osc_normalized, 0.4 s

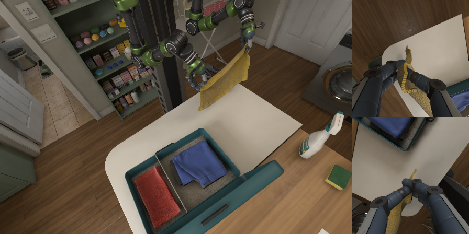R 419 -137 309, 11 0 -99, -86 -50 -9, 0, tips 0 -2 144, 12 -6 144, -12 3 147. L 402 240 310, 17 3 -99, 85 -50 13, 0, tips 0 -8 139, 12 -16 148, -12 -19 147. Base. Camera 872 -524 895, -53 27 -81, 60 79 -13

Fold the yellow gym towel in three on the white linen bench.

[-0.153, -0.016, -0.186, -0.002, 0.043, 0.000, 1.00, 0.000, 0.000, 0.000, 0.000, 0.000, 0.000, 0.000, 0.000, 0.000, -0.106, 0.012, -0.192, 0.006, 0.044, 0.008, 1.00, 0.000, 0.000, 0.000, 0.000, 0.000, 0.000, 0.000, 0.000, 0.000, 0.000, 0.000, 0.000]
